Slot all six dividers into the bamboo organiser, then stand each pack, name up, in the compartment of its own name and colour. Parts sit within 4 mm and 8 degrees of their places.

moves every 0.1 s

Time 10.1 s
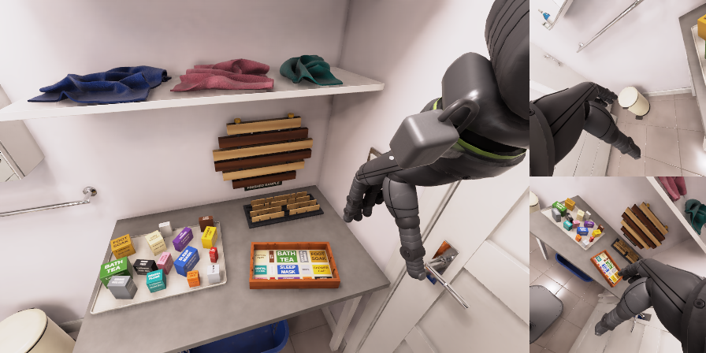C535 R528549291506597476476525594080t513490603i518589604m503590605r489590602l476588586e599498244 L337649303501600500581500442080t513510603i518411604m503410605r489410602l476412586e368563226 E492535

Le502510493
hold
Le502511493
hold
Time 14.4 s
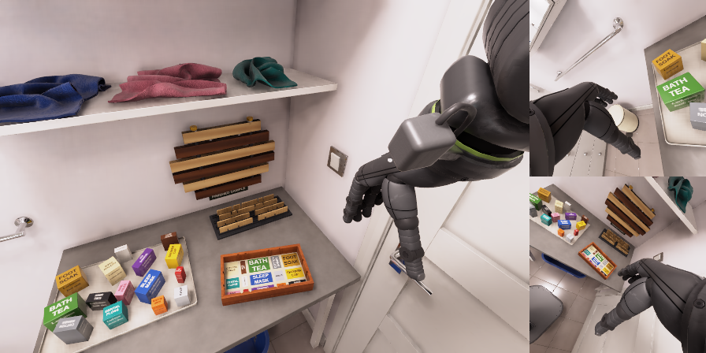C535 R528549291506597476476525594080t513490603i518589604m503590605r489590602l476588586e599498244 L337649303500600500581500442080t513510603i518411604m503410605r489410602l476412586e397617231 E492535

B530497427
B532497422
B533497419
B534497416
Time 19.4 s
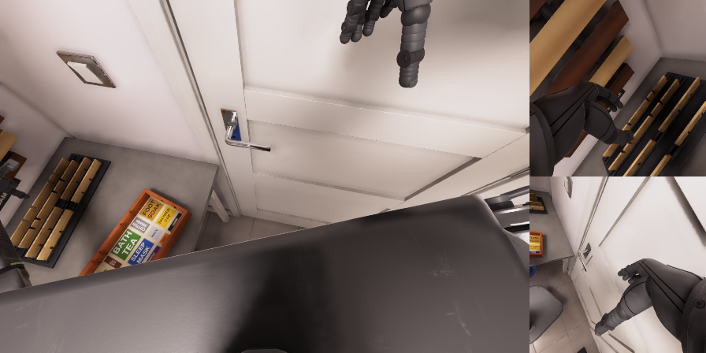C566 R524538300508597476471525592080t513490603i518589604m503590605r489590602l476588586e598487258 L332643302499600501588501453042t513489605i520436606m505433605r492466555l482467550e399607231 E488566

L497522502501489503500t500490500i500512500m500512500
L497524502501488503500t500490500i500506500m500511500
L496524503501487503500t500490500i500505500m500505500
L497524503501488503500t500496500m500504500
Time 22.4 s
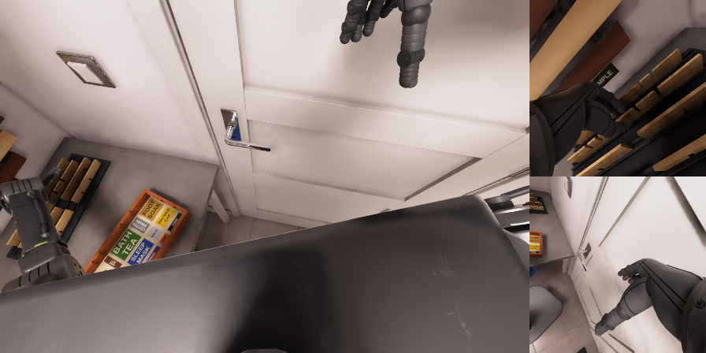C566 R524538300508597476471525592080t513490603i518589604m503590605r489590602l476588586e598487258 L329669304492600502597508479013t513474605i520448606m505448605r492466555l482467550e405609244 E488566

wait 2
L500500499t500494500i500506500m500505500
hold
L500500499t500494500i500506500m500506500
Lt500494500i500506500m500506500
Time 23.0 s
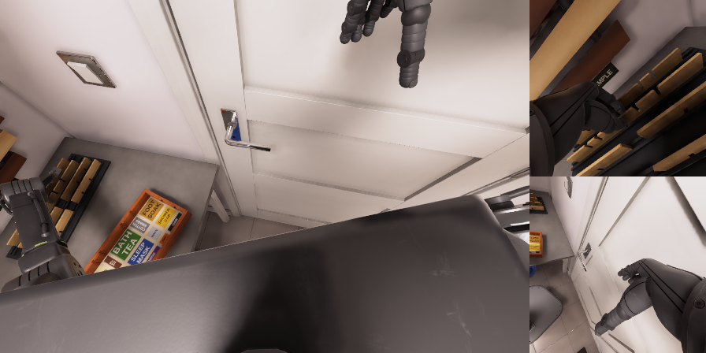C566 R524538300508597476471525592080t513490603i518589604m503590605r489590602l476588586e598487258 L329669304492600502598508479003t513469605i520453606m505453606r492466555l482467550e405609244 E488566

Lt500494498i500504499m500503499
Lt502482492i498509496m499507495r500500498l500499498
L501500500t504472484i496514492m499512491l501500498
L501498500t505468482i496514492m499513492r500500497l501500498
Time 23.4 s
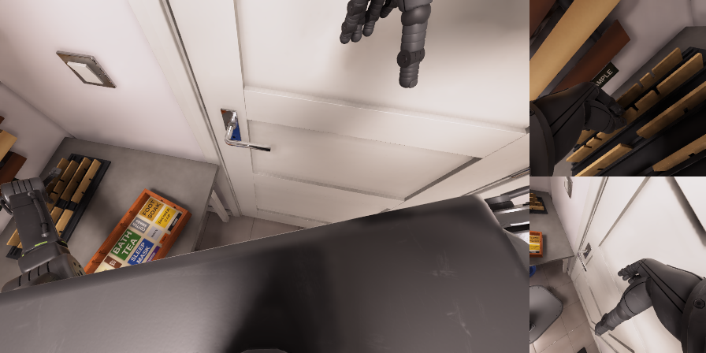C566 R524538300508597476471525592080t513490603i518589604m503590605r489590602l476588586e598487258 L329669304492600502598508479000t512466604i518455606m503455604r492466554l482467549e405609244 E488566

L501491500t505468482i497516491m500514492l501500498
L502482499t505469483m501515492r500500498
L506468496500501500500r500500498l500500498
L514457493
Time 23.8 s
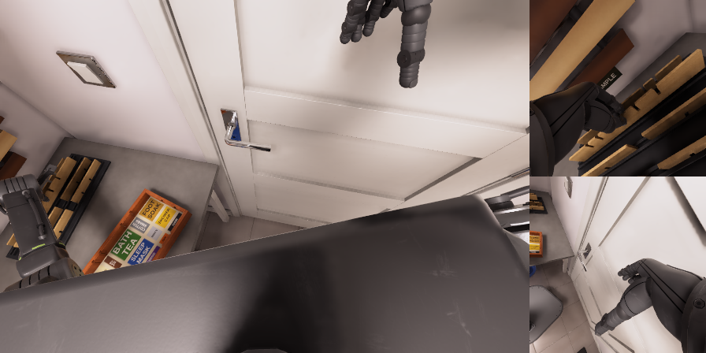C566 R524538300508597476471525592080t513490603i518589604m503590605r489590602l476588586e598487257 L330664304492600502597508479000t513466604i519455606m506455605r492466551l482467546e406610242 E488566

L530458486500503501500r500500498l500500498
L547467479500505501500
L564480471499507501500r500500498l500499498e534519446
L575490466499508502500e542518441
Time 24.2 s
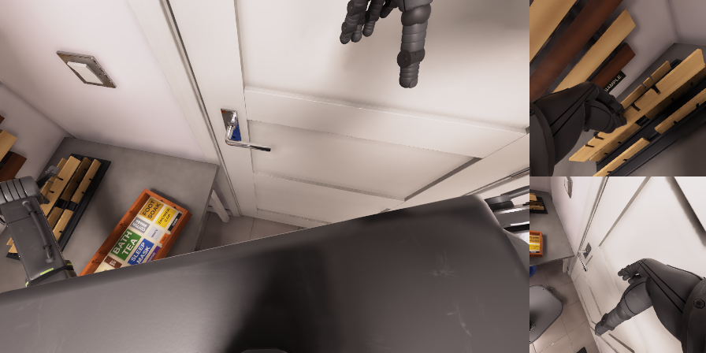C566 R524538300508597476471525592080t513490603i518589604m503590605r489590602l476588586e598487258 L344654298490600502596510474000t513466604i519455606m507455605r492466549l482466544e412615230 E488566

L581496463499508502500e547514439
L583499462499508502500r499499499l500499499e551509440
L583500462500508501500e543499436
L583500462500508501500e537490434
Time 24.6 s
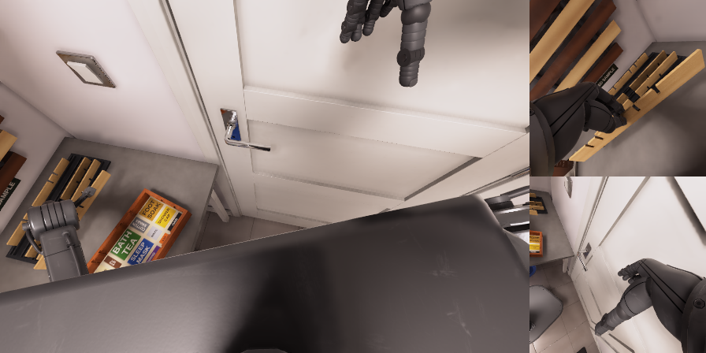C566 R524538301508597476471525592080t513490603i518589604m503590605r489590602l476588586e597487258 L369653287488599503593512466000t513466604i519455606m507455605r491466548l482465543e427618211 E488566

L583500462500508501500e527481433
L581500463500508501500m497516491r500499499e521476437
L572502467500507501500e514476447
L560505473500506500500e515479460
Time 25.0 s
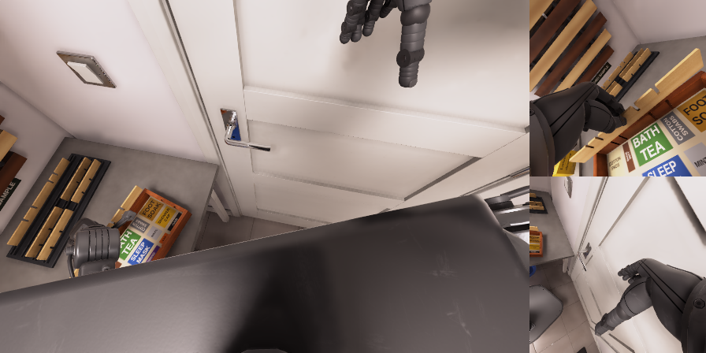C566 R524538301508597476471525592080t513490603i518589604m503590605r489590602l476588586e597487258 L393653276486599503590514458000t513466604i519455606m506455605r491465547l482465543e434612192 E488566

L541510482e513486475
L525513489500503499500
L512511495
hold
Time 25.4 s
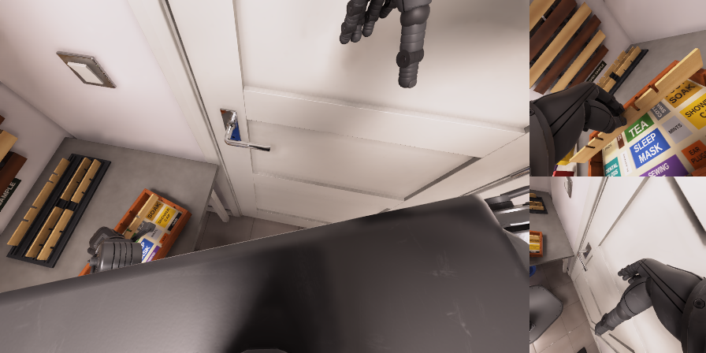C566 R524538301507597476471525592080t513490603i518589604m503590605r489590602l476588586e597487258 L401657272486599504588514455000t513466604i519455606m506455605r491465547l482465543e438609185 E488566

L501503499
hold
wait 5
L499500501
hold
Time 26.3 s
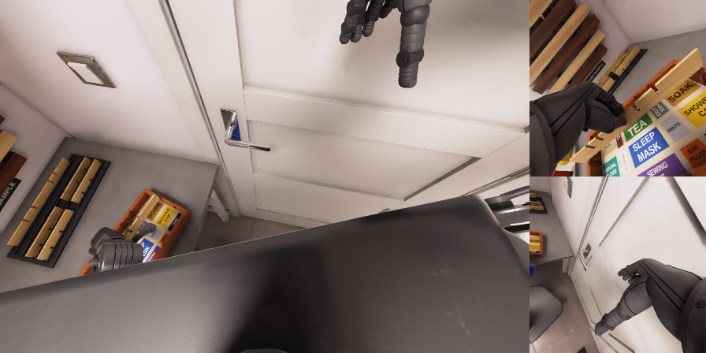C566 R524538301507597477471525592080t513490603i518589604m503590605r489590602l476588586e597487258 L401657272487599504588514455000t513466604i519455606m506455605r491465547l482465543e438609185 E488566

Lt505470484m498516490r500499500
hold
hold
L500501500499500500500
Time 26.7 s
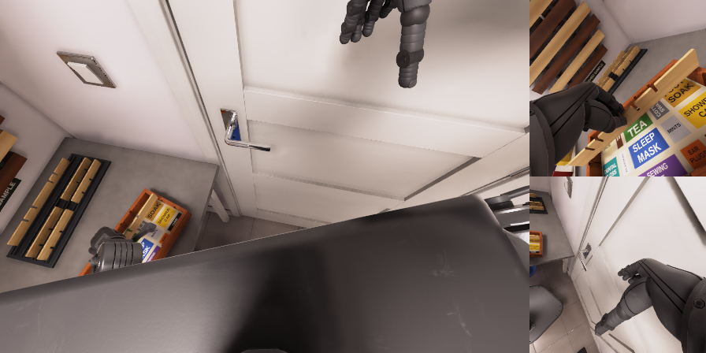C566 R524538301507597477471525592080t513490603i518589604m503590605r489590602l476588586e597487258 L401657273487599504588514455000t513466604i519455606m505456605r492464547l482465543e438609185 E488566

L500503500498500501500
L500504500496500501500
L501505500495500500500
L501505500496500500500
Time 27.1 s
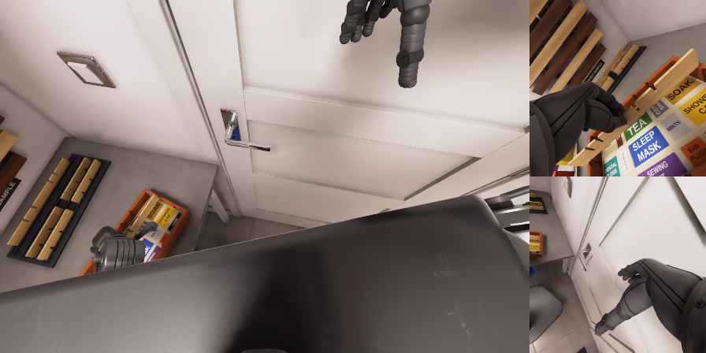C566 R524538301507597477471525592080t513490603i518589604m503590605r489590602l476588586e597487258 L401658273486599501588513455000t513466604i519455606m505456605r492464547l482465543e438610187 E488566

L500506500
L500507500
L500507500
L501507501
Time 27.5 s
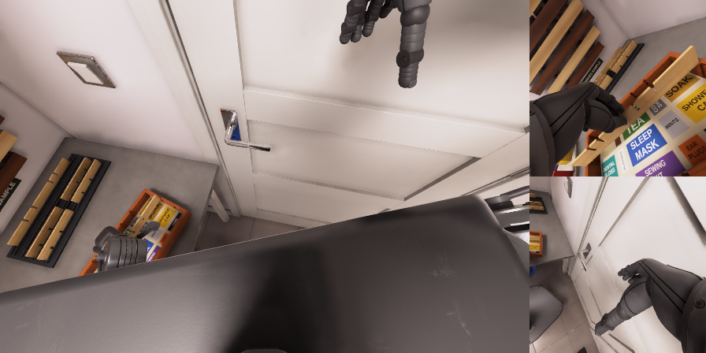C566 R524538301507597477471525592080t513490603i518589604m503590605r489590602l476588586e597487258 L401661273486599499588512454000t513466604i519455606m505456605r492464547l482465543e438611188 E488566

L500507501e494500500
L500508500e491499499
L500510499501500499500
L499500500500500500500t504470484m499515492e502500500
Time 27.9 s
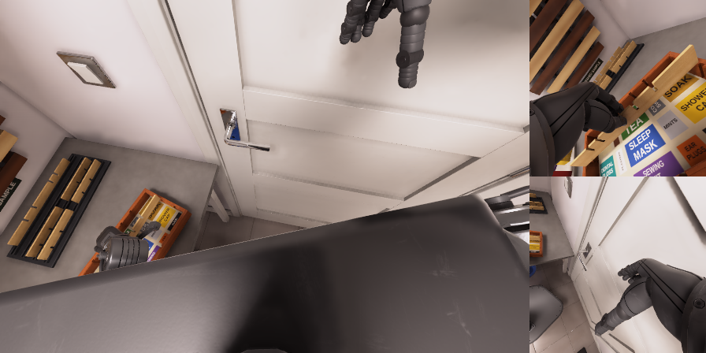C566 R524538301507597477471524593080t513490603i518589604m503590605r489590602l476588586e597487258 L401662273486599500588513454000t513466604i519455605m505456605r492464547l482465543e436610188 E488566

L499499500500500499500
hold
hold
hold
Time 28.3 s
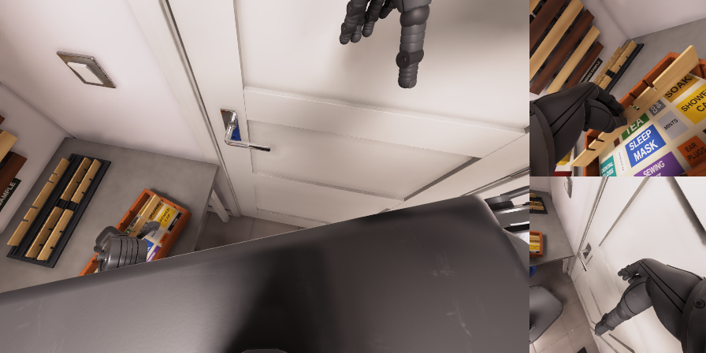C566 R524538301507597476471525592080t513490603i518589604m503590605r489590602l476588586e597487258 L401661273487599499588512454000t513466604i519455605m505456605r492464547l482465543e437610188 E488566

hold
L500496499501500500500
L500491499
L500488499
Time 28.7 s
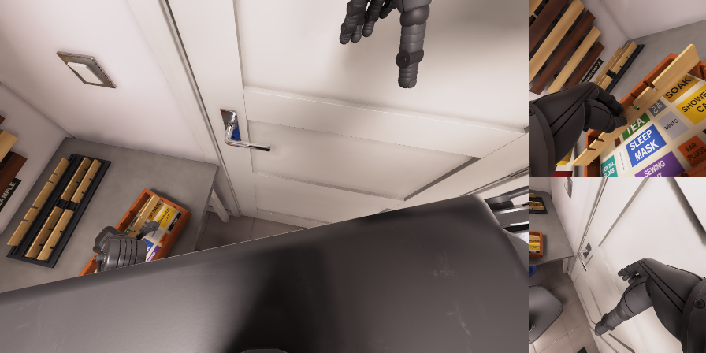C566 R524538301507597477471525592080t513490603i518589604m503590605r489590602l476588586e597487258 L401660273487599500588512455000t513466604i519455605m505456605r492464547l482465543e437610187 E488566

L500487499
L500490499
hold
hold
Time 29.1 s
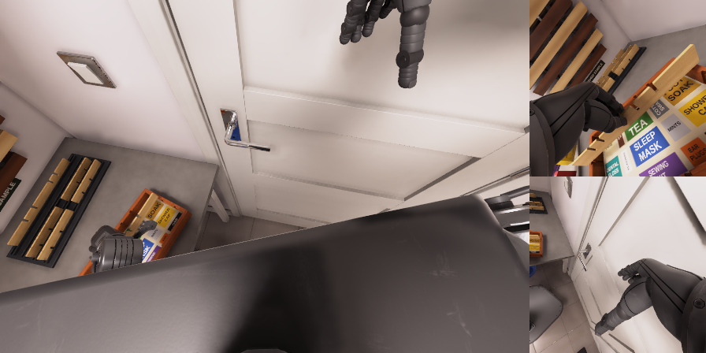C566 R524538301507597477471525592080t513490603i518589604m503590605r489590602l476588586e597487258 L401657273487599500588512455000t513466604i519455605m505456605r492464547l482465543e437610187 E488566

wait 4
L500501500499501500500
L500503500497502500500
L500506500496503501500
L501507500495504501500
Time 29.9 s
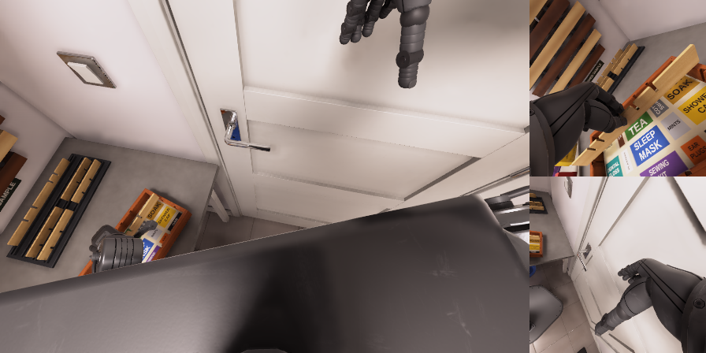C566 R524538301507597477471525592080t513490603i518589604m503590605r489590602l476588586e597487258 L401658273486599498587511453000t513466604i519455605m505456605r492464547l482465543e436610187 E488566

L501508500496503501500
L501507499t503470483m499515490
L500508499
L500507500
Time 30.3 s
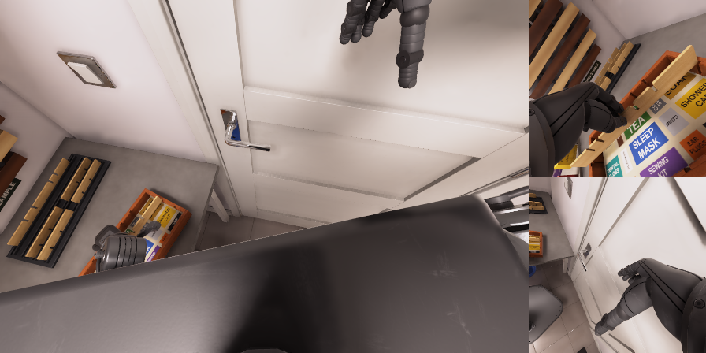C566 R524538301507597477471525592080t513490603i518589604m503590605r489590602l476588586e597487258 L401660273485599495586510450000t513466604i519455605m505456605r492464547l482465543e436610188 E488566

L501507501
L501507501m500514491
L500507500501500500500
L499507499501500499500
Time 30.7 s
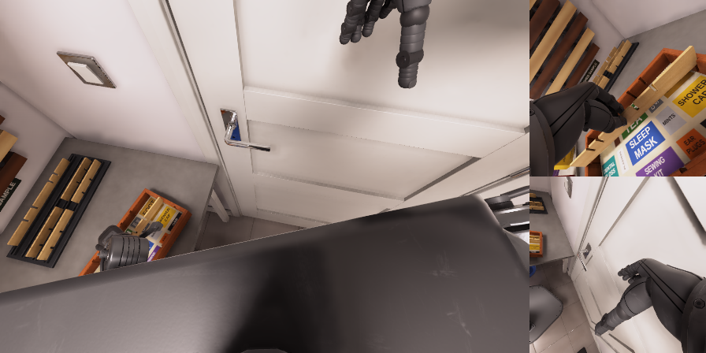C566 R524538301507597477471525592080t513490603i518589604m503590605r489590602l476588586e597487258 L402663273485599495586510450000t513466604i519455605m504456605r492464547l482465543e436611188 E488566

L499507498502500499500
L499507498
L500508498
L500508499501500499500
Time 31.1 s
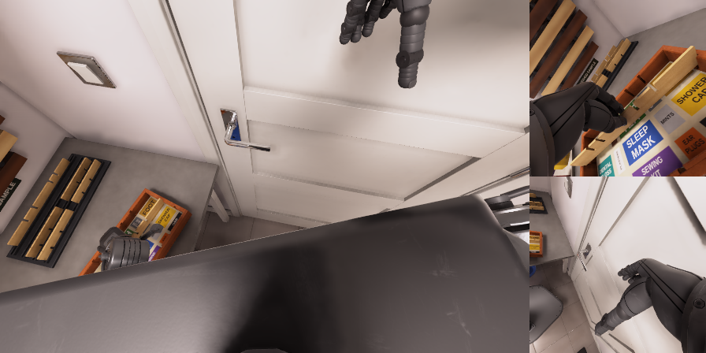C566 R524538301507597477471525592080t513490603i518589604m503590605r489590602l476588586e597487258 L401665273486599497586510450000t513466604i519455605m505456605r492464547l482465543e437611188 E488566

L500508499
L499507499
L499507499501500500500
L499507499t502470484
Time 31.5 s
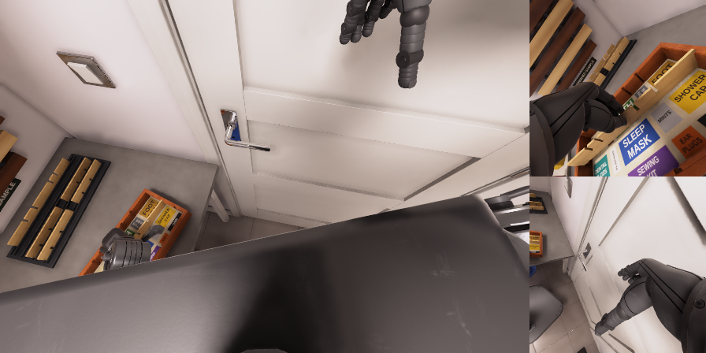C566 R524538301507597476471525592080t513490603i518589604m503590605r489590602l476588586e597487258 L401667273487599497586510450000t513466604i519455605m505456605r492464547l482465543e437611188 E488566

L500507499
L500508499
L500507499
hold
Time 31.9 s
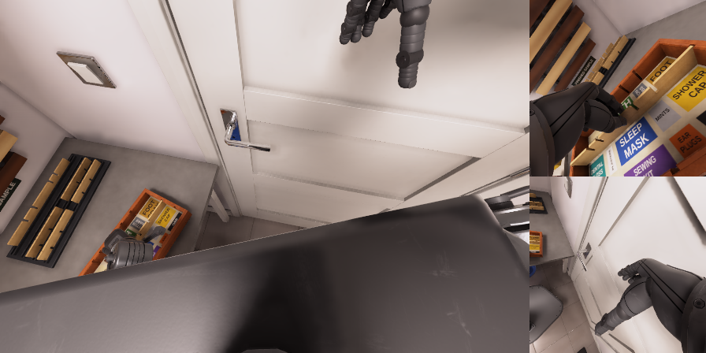C566 R524538301507597477471525592080t513490603i518589604m503590605r489590602l476588586e597487258 L401669273487599498586510450000t513466604i519455605m505456605r492464547l482465543e437611188 E488566

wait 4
Lt501481492i498510496m500509496
L500499499t500497499i500502499m500502499
Lt500501500i500499500m500499500
L500497500t500501500i500499500m500499500e496499499
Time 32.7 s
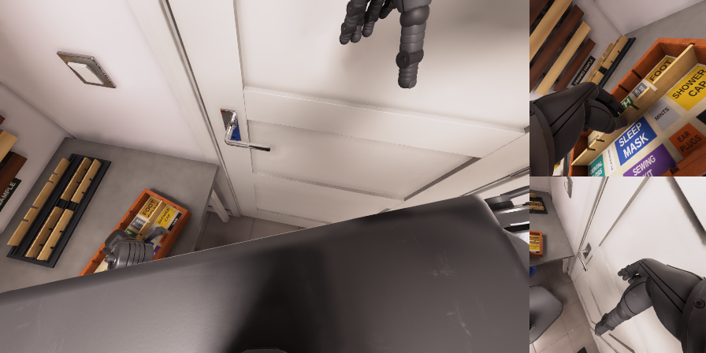C566 R524538301507597477471525592080t513490603i518589604m503590605r489590602l476588586e597487258 L401670273487599498586510450002t513468605i520454606m505454605r492464547l482465543e437611188 E488566

L500491500t500501500i500498500m500498500
L499483500t500502500i500498500m499498500
L496476501t500505499i500495499m499495499r500500501l500500501
L490473503500499500500m500496500r500503503l501502503
